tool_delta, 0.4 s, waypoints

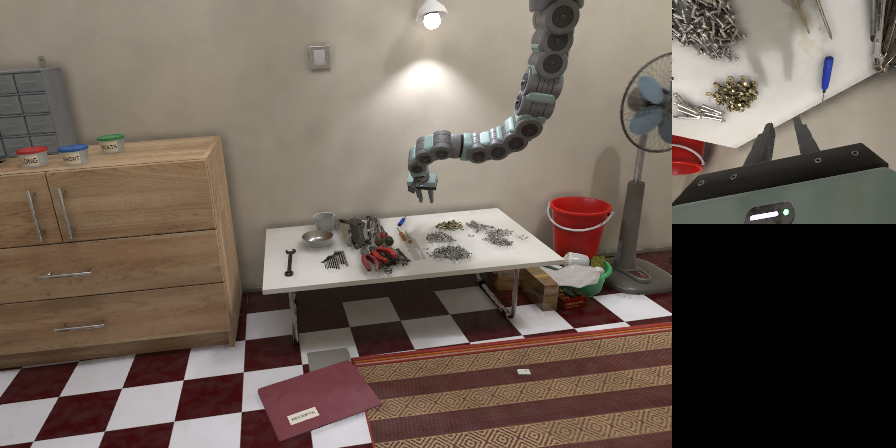R 333 645 2001, 23 79 57, -93 0 37, 33. Base. Camera 1065, -2 34 94, 100 6 0

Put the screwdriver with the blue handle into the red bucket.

R500499500500500500500 B500595500
